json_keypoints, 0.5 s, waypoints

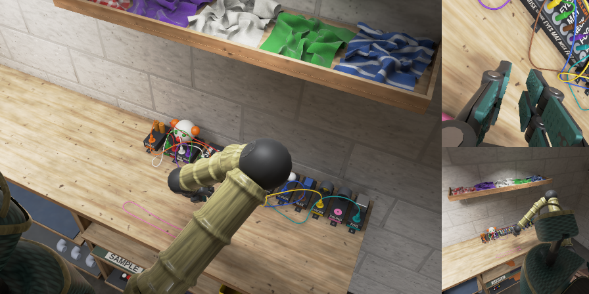R 702 -204 989, 47 -19 -86, 26 -90 35, 22. Camera -117 -545 2249, 63 22 -75, 33 -95 0
{"arm": {"points": [645.8, -180.8, 1092.7, 696.9, -185.1, 982.2, 707.9, -222.8, 996.7]}}

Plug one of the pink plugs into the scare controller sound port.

{"arm": {"points": [604.2, -185.4, 1088.5, 604.0, -176.5, 966.7, 637.4, -205.9, 972.8]}}
